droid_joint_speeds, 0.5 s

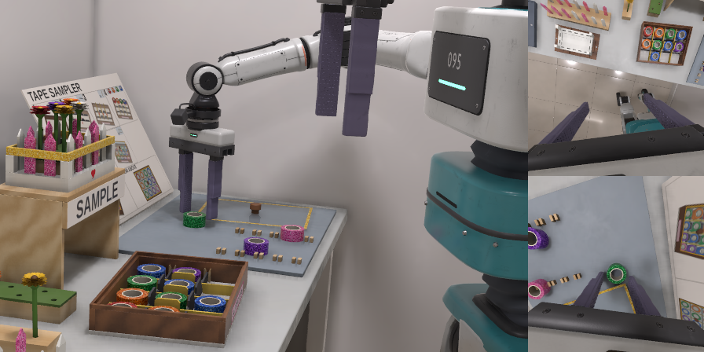R joints 96 73 -113 83 94 -74 -37, 446 -507 38, 0 0 -100, 72 -69 0, 57. L joints 137 46 -103 112 -52 98 -114, 345 187 336, 0 0 -100, 0 -100 0, 128. Torso joints 400. Camera 557 1064 458, -15 -97 -21, -99 14 6

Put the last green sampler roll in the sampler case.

[0.00, 0.01, 0.00, 0.01, 0.00, 0.01, 0.00, 0.71, 0.00, 0.00, 0.00, 0.00, 0.00, 0.00, 0.00, 0.00, 0.000]
